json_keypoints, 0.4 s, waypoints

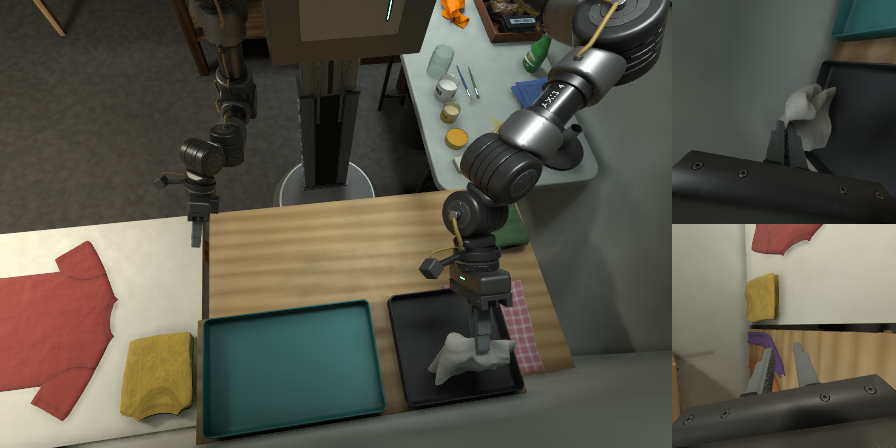R 438 -417 997, 64 -30 -71, -77 -19 -61, 26. L 784 98 1249, 88 -4 -47, -47 2 -88, 3. Base. Camera 783 -166 1831, -37 11 -92, 16 99 5
{"right": {"points": [361.2, -381.9, 1082.6, 455.5, -413.0, 1011.4, 419.9, -421.8, 983.1]}, "left": {"points": [677.6, 102.2, 1305.0, 778.2, 97.9, 1238.7, 788.8, 97.3, 1258.7]}, "base": [0.0, 0.0, 0.000]}

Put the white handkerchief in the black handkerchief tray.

{"right": {"points": [360.6, -381.7, 1082.3, 455.2, -412.4, 1011.3, 419.7, -421.2, 982.9]}, "left": {"points": [698.8, 103.8, 1291.2, 798.2, 99.5, 1223.0, 809.9, 99.0, 1244.4]}, "base": [0.0, 0.0, -0.001]}
